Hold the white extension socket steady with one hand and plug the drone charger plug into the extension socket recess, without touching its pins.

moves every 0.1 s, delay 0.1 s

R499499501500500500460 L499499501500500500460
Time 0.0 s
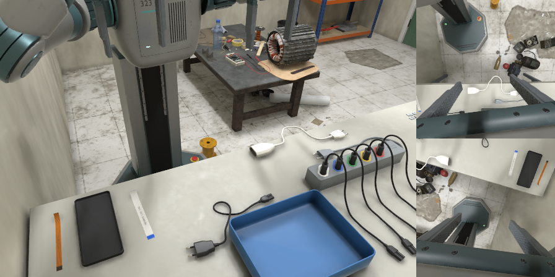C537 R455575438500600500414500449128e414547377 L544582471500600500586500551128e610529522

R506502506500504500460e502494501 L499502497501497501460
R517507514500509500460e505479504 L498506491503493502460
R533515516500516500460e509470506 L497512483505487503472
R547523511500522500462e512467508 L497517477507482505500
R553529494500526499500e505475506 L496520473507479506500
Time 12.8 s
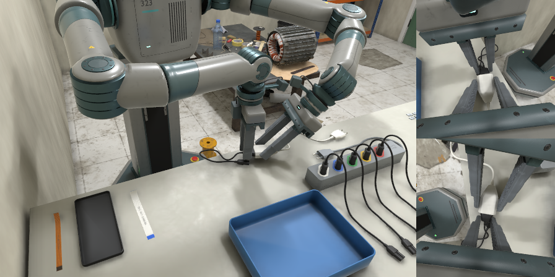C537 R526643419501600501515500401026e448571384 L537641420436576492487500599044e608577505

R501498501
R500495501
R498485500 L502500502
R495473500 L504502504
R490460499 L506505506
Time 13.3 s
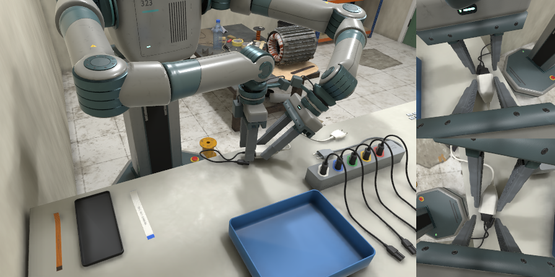C537 R527640419501600501515501401050e448568384 L538641420436576492487500599044e609577505

R485452499 L506507507
R482453498 L505507506
R481460498 L503506504
R486474499 L501504502
R492487500
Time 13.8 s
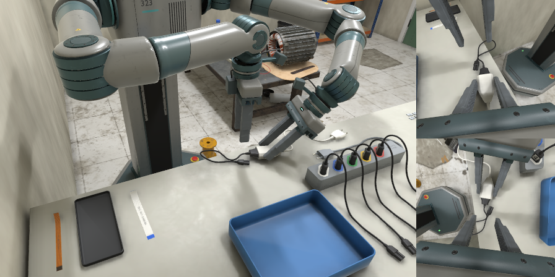C537 R521622418501600500515500401050e443558382 L540645422436576492487500599044e609578508

L499500500
R498499500500500500500
hold
hold
hold
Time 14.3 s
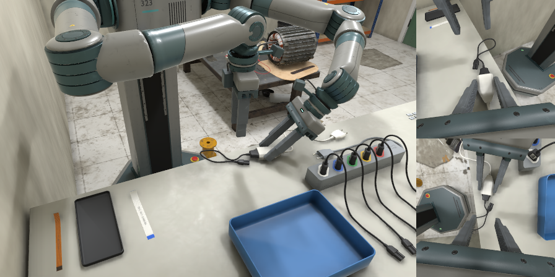C537 R520620418501600501515500401050e442557382 L540645422436576492487500599044e609579508

L499499500500500500520
hold
L499498501
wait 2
L499498500
L499496500
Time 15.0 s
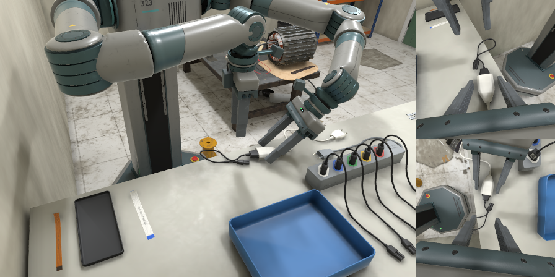C537 R520620418501600501515500401050e442557382 L540645422436576492487500599064e609579508

L500486500
L501474501
L504460501e504479503
L507452502e504474502
L510452502
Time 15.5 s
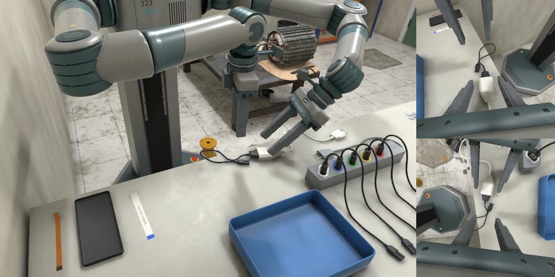C537 R520621418501600501515500401050e442557382 L542635422436576492487500599064e610575508

L511459502
L508473502
hold
hold
hold
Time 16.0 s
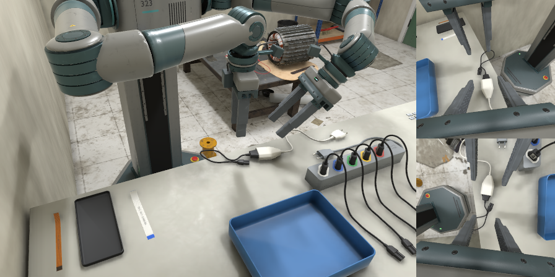C537 R520620418501600501515500401050e442557382 L545623423436576492487500599064e612567510

hold
hold
L498499500
hold
hold
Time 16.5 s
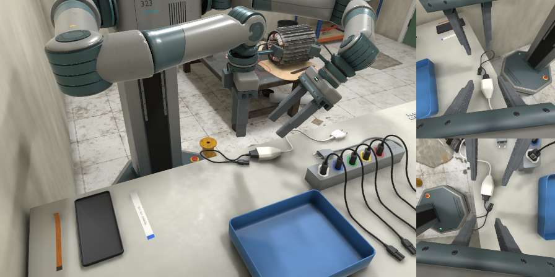C537 R520620418501600501515500401050e442557382 L545623423436576492487500599064e612567510

hold
hold
hold
hold
hold
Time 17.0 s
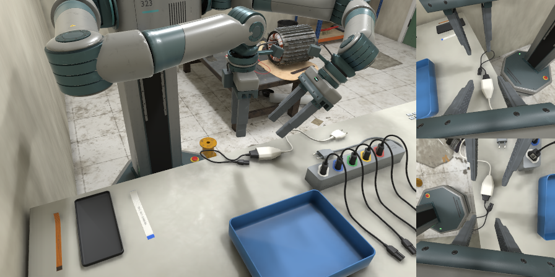C537 R520620418501600501515500401050e442557382 L545623423436576492487500599064e611567510

done
